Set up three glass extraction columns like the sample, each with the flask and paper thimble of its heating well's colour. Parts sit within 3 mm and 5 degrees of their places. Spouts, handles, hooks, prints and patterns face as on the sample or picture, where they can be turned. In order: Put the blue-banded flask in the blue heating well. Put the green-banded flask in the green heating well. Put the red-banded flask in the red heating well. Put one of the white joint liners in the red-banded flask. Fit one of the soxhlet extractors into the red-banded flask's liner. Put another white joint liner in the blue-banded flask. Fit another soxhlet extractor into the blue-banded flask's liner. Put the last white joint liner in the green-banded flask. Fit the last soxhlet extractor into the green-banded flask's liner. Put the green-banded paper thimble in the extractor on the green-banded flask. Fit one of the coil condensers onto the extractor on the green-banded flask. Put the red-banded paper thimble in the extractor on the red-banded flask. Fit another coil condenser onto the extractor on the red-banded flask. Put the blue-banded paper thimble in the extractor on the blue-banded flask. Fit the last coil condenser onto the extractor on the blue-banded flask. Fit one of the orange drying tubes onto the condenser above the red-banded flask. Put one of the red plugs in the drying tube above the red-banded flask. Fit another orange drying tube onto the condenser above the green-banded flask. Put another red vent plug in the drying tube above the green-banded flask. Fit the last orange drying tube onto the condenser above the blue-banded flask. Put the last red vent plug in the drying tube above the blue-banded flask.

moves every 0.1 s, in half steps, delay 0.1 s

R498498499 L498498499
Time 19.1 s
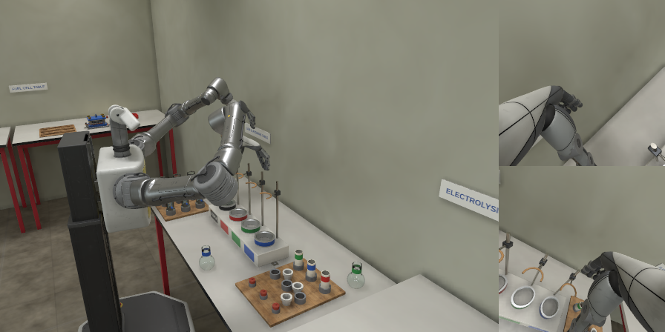C520 R496633599500600500595500530104t509490633i525612635m507613635r489613631e471610510 L487622718500600500405500470104t509510633i525388635m506387635r489387631e399614758

hold
Re502506505 L498496499e506506496
R498496499e503512508 Le507512494
Re502518510 Le508516493
Re502520510 Le510518492
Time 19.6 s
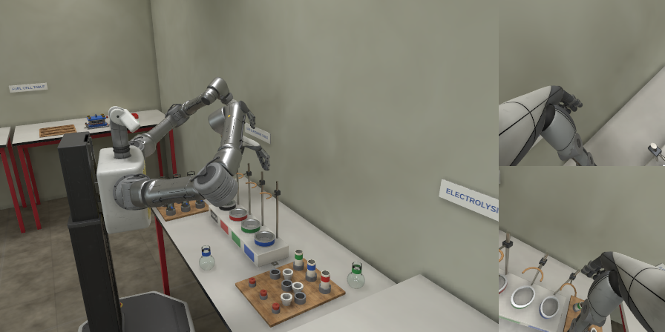C520 R496632599500600500595500530104t509490633i525612635m507613635r489613631e471612510 L487622718500600500405500470104t509510633i525388635m506387635r489387631e400615758

Re503522512 Le511520490
Re503524512 Le511520490
Re503524512 L496498498e511520490
R497498501e501520512 Le509518489
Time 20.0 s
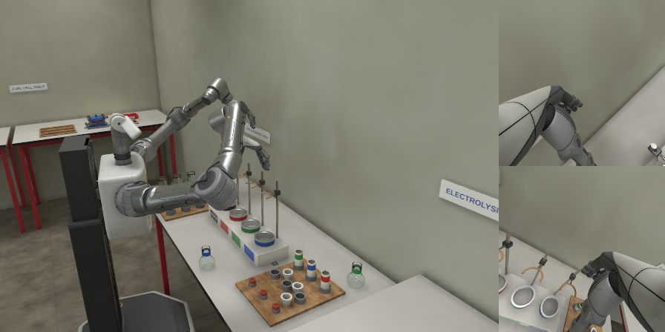C520 R496632599500600500595500530104t509490633i525612635m507613635r489613631e471616512 L487622718500600500405500470104t509510633i525388635m507387635r489387631e402619756

R497500501e502516510 Le509514491
Re502512505 L498500499e507512494
hold
R496500498
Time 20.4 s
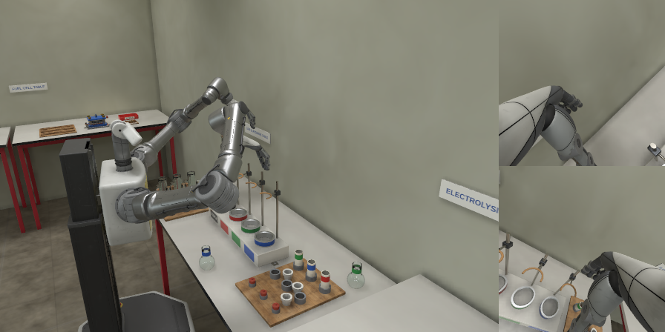C520 R497632600500600500595500530104t509490633i525612635m507613635r489613631e471619514 L487622718500600500405500470104t509510633i525388635m506387635r489387631e403622754

L497498501
hold
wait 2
L498498499
R499498502 L500498500 B499499501
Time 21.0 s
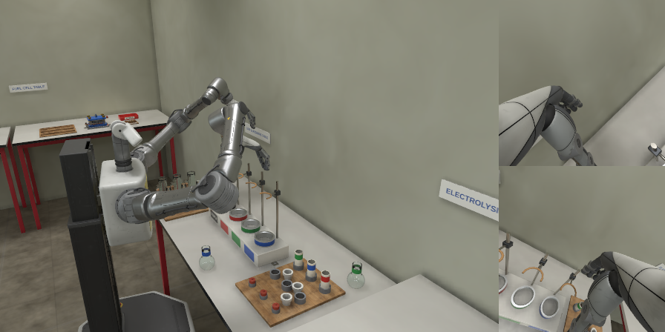C520 R496633599500600500595500530104t509490633i525612635m507613635r489613631e471619513 L487622718500600500405500470104t509510633i525388635m506387635r489387631e403622754

R501498503 L502498501 B498498501
R502498501 L504498502 B497498501
R502498501 L505498503 B496497502
R503500503500502500500 L506498505500502500500 B496496503
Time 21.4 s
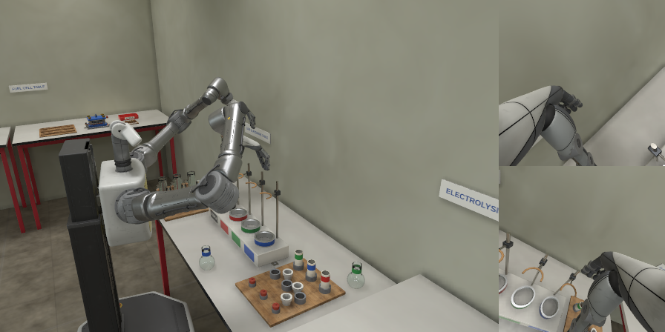C520 R496632599500600500595500530104t509490633i525612635m507613635r489613631e471619513 L487622718500600500405500470104t509510633i525388635m506387635r489387631e402622753

R504500506 L509498504 B495495503
R506498505500502500500 L513500506 B494495503
R506498505 L514500507501502498500 B493494504
R507498508501502498500 L514498507 B493493505
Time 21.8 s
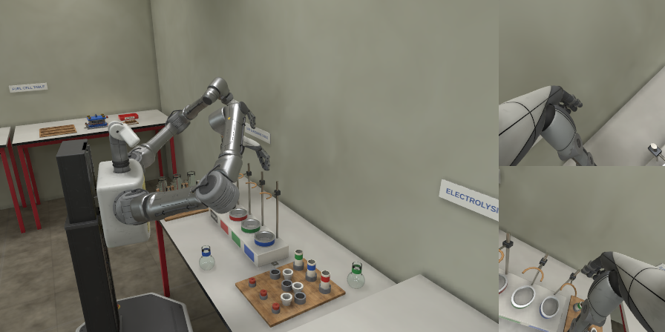C520 R497633599499600500595501530104t509490633i525612635m507613635r489613631e471619513 L487622718499600500405499470104t509510633i525388635m506387635r489387631e401622750

R509500509 L516498508500502500500 B492493505
R509500509500502500500 L518498509500502500500 B491493505
R509498509 L519498511500502500500 B490492506
R508498511500502500500 L519498512500502500500 B490491506
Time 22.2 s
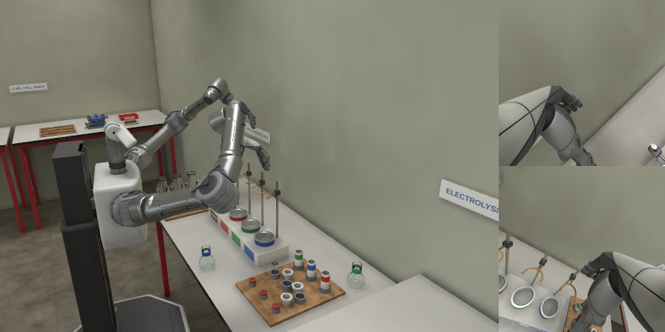C520 R497633599500600500595500530104t509490633i525612635m507613635r489613631e471619513 L487622718500600500405500470104t509510633i525388635m506387635r489387631e399623746

R511498510500504500500 L520498510501504498500 B490490506
R514500512 L524498510 B489490506
R512500511501502498500 L525500513500502500500 B489490507
R512498511501504498500 L523498512500502500500 B488490507
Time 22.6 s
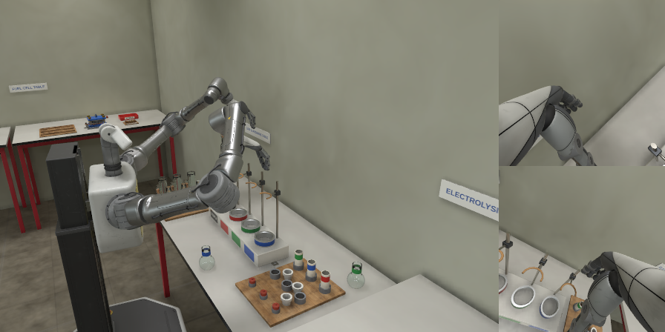C520 R497633599499600500595501530104t509490633i525612635m507613635r489613631e471619513 L487622718500600500405500470104t509510633i525388635m506387635r489387631e396623740

R513498514 L523498512501502498500 B488489507
R511498513500502500500 L525498513501504498500 B488489507
R514498512500502500500 L527498512 B488489508
R516498513500504500500 L526500514500502500500 B487489508
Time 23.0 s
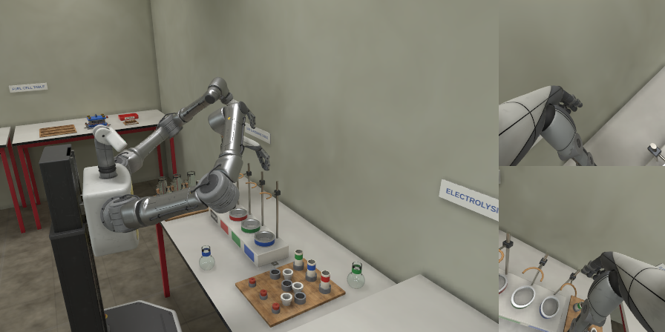C520 R496633599500600500595500530104t509490633i525612635m507613635r489613631e471619513 L487622718500600500405500470104t509510633i525388635m506387635r489387631e394623732

R514498512 L526498515501502498500 B487489508
R512498511501504498500 L524496514501504498500 B487489507
R514498512 L525498512 B488489507
R514498512501502498500 L527500513500502500500 B488489508
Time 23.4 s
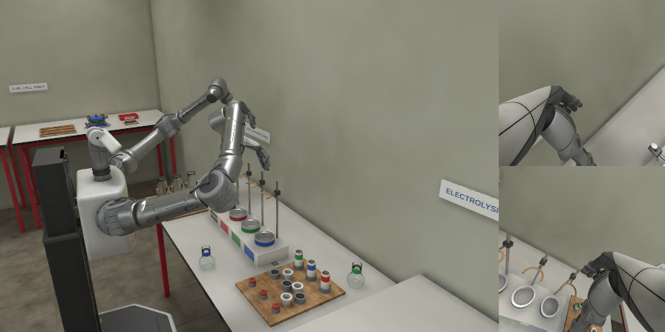C520 R496632599500600500595500530104t509490633i525612635m507613635r489613631e471618513 L487622718500600500405500470104t509510633i525388635m506387635r489387631e391623724

R515500514500502500500 L527498513501502498500 B488489508
R513500513500504500500 L525498513501504498500 B488489507
R512498512 L522498513 B488489507
R512498512501502498500 L523498512501502498500 B488489507
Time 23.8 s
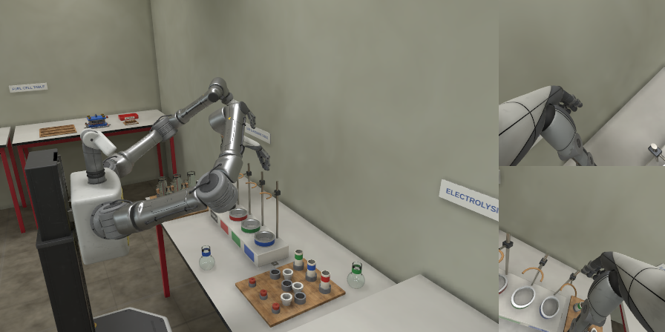C520 R497633600499600500595501530104t509490633i525612635m507613635r489613631e470618513 L487622718500600500405500470104t509510633i525388635m506387635r489387631e390622715

R513498510500504500500 L523498512501502498500 B488490507
R511498509 L522498509 B489491506
R510498511501502498500 L520500510500502500500 B490491506
R510498511501502498500 L520500510 B491491506
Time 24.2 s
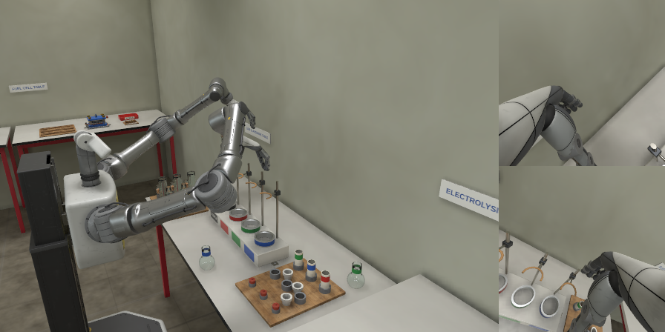C520 R496633599499600500595501530104t509490633i525612635m507613635r489613631e469618513 L487622718500600500405500470104t509510633i525388635m506387635r489387631e389621706

R511498509 L518498509501502498500 B491492506
R509498508500502500500 L516496508501502498500 B491493505
R506498509 L513498509501502498500 B492493504
R504498508501502498500 L513498506 B493493504
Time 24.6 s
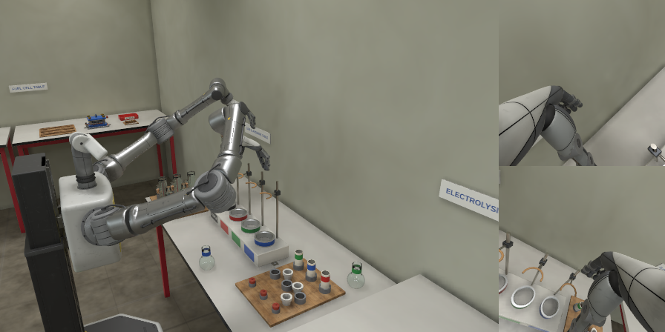C520 R496632599499600500595501530104t509490633i525612635m507613635r489613631e469618512 L487622718500600500405500470104t509510633i525388635m506387635r489387631e390619695

R507500504 L513498506502502501500 B494494504
R507500504500502500500 L509500504 B494495504
R504498505 L507500504 B495496503
R501498506 L505498503 B496497502
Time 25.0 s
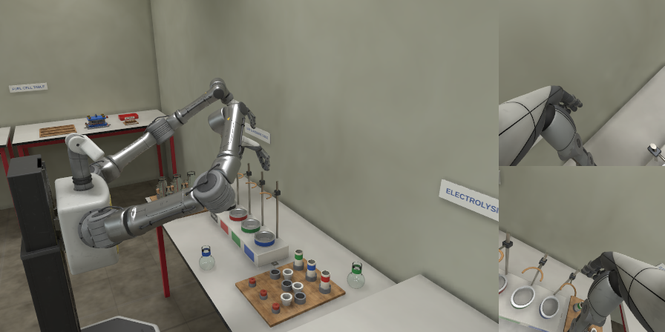C520 R496633599500600500595500530104t509490633i525612635m507613635r489613631e468617512 L487623718499600500405499470104t509510633i525388635m506387635r489387631e391617687

R501498503 L503498502 B497497502
R502498501 L502500501501502498500 B498498502
R500498500 B498499501
hold
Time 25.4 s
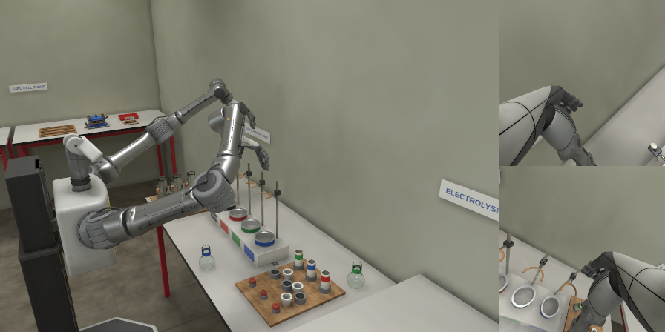C520 R496633599500600500595500531104t509490633i525612635m507613635r489613631e468617512 L487622718500600500405500470104t509510633i525388635m506387635r489387631e391616684

hold
L497498498
hold
hold
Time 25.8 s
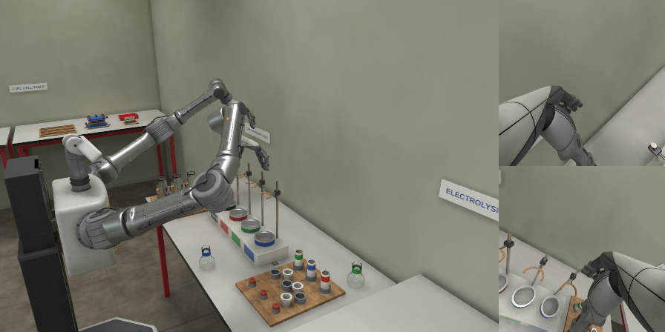C520 R496633599500600500595500531104t509490633i525612635m507613635r489613631e468617512 L487622718500600500405500470104t509510633i525388635m506387635r489387631e391616684

hold
hold
E498493
E490471
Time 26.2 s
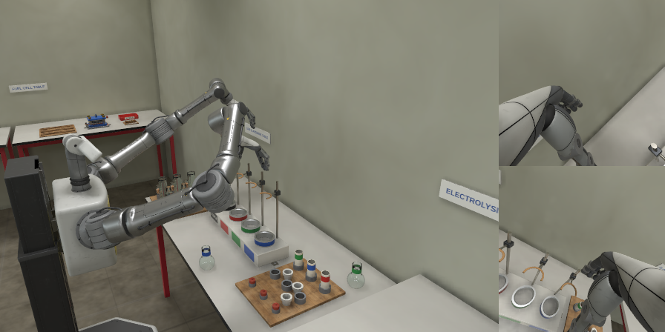C520 R496633599500600500595500531104t509490633i525612635m507613635r489613631e468617512 L487622718500600500405500470104t509510633i525388635m506387635r489387631e391616684

E479441
E470418
E469414
E476432
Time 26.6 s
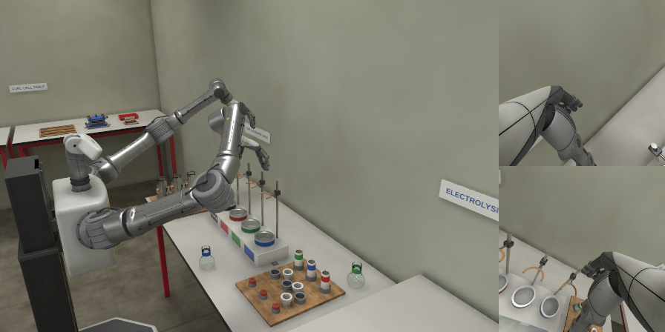C520 R496633599500600500595500531104t509490633i525612635m507613635r489613631e468617512 L487622718500600500405500470104t509510633i525388635m506387635r489387631e391616684

hold
hold
hold
hold
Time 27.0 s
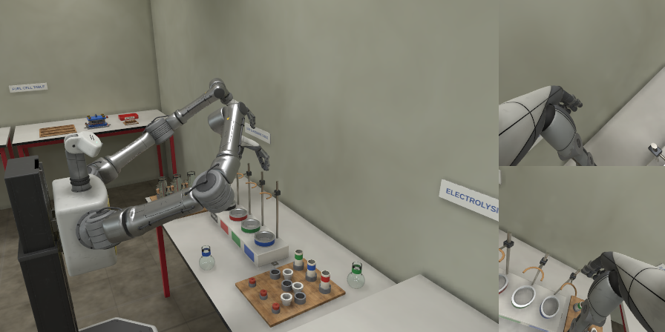C520 R496633599500600500595500531104t509490633i525612635m507613635r489613631e468617512 L487622718500600500405500470104t509510633i525388635m506387635r489387631e391616684

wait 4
Lr500509501
Lr499540495
Li501500500r500566467
Lr500554446
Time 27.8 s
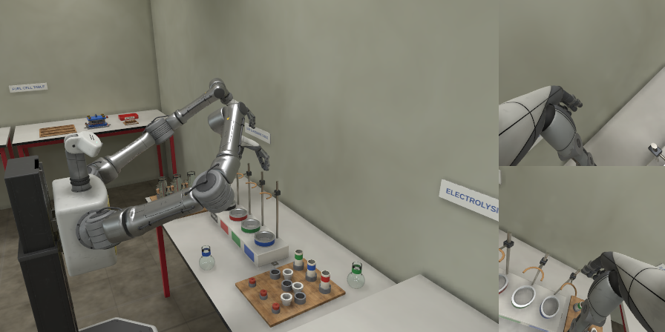C520 R496633599500600500595500531104t509490633i525612635m507613635r489613631e468617512 L487622718500600500405500470104t509510633i525388635m506387635r488417629e391616684

Lr502524453
Lr501503474
hold
Lr500500496
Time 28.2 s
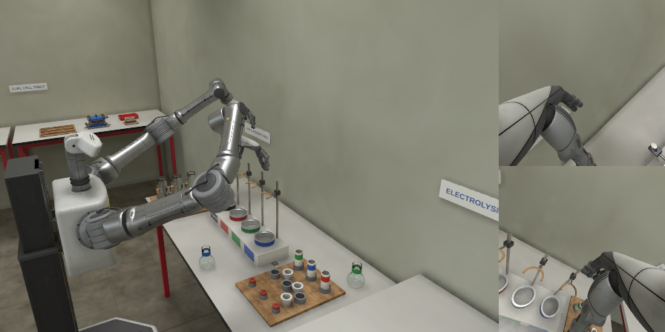C520 R496633599500600500595500531104t509490633i525612635m507613635r489613631e468617512 L487622718500600500405500470104t509510633i526388635m506387635r489457574e391616684

hold
Lr500500499e498486495
Le491476496
Le490474493
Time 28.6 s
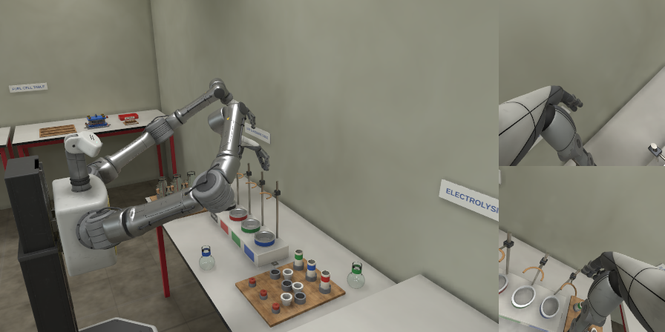C520 R496633599500600500595500531104t509490633i525612635m507613635r489613631e468617512 L487623718500600500405500470104t509510633i526388635m506387635r489457572e391615684

Le494476490
Le497478488
Le499478484
hold
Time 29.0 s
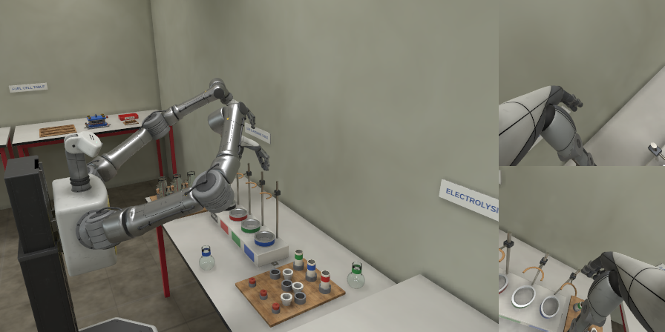C520 R496633599500600500595500531104t509490633i525612635m507613635r489613631e468617512 L487622718500600501405500470104t509510633i526388635m507387635r489457571e387609684

hold
hold
hold
Ri499500500m500498500
Ri497500500m499479498r500489501
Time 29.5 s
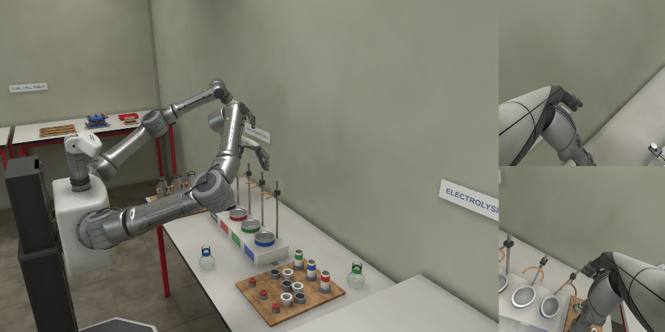C520 R496633599500600500595500531104t509490633i525612635m507613635r489613631e468618512 L487622718500600500405500470104t509510633i526388635m506387635r489457571e387607683

Ri494500500m498453484r499455493
Ri493500500m500443458r499437468
Rm501460455r500449443
Rm502484469r500478451
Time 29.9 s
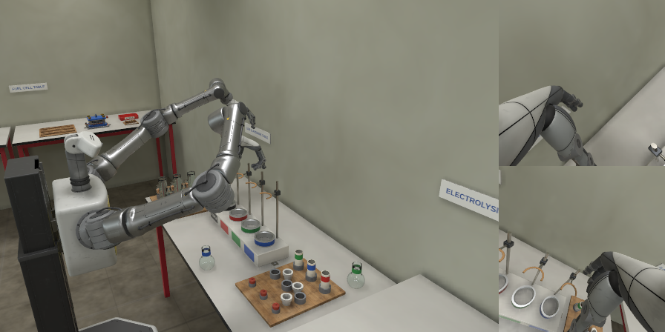C520 R496633599500600500595500531077t509490633i518612634m505554605r488554610e468618512 L487622718500600500405500470104t509510633i526388635m506387635r489457571e387607683

Rr501496478
Rm500499493r501500493
Rm500500495
Re496490498
